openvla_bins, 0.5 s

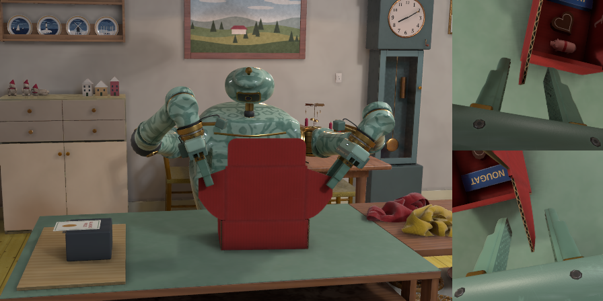R -46 75 1519, 32 92 21, 5 20 -98, 38. L 276 83 1545, -60 79 10, -8 -18 98, 38. Base. Camera 545, 1 -98 -18

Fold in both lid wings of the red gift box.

129 129 128 128 128 128 1 127 129 128 129 128 127 0 128 128 128
